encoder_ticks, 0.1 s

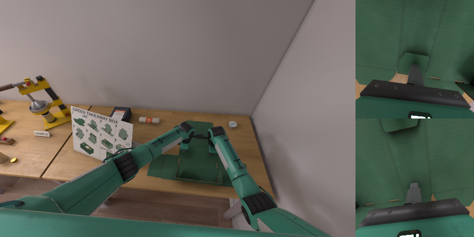R joints 25 3 -20 64 11 -86 -70, 612 -168 895, 0 -1 -100, 100 -5 0, 0. L joints 42 -1 -59 48 36 -77 -50, 617 -2 901, 0 0 -100, -100 4 0, 0. Torso joints 943. Base. Camera 132 5 1733, 67 5 -74, 7 -100 0
2332,2086,1816,2771,2168,1067,1247,0,2524,2039,1373,2599,2454,1174,1476,0,943,0,0,2048

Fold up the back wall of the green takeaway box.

2333,2083,1815,2760,2171,1071,1245,0,2525,2034,1372,2583,2455,1183,1471,0,942,0,0,2048
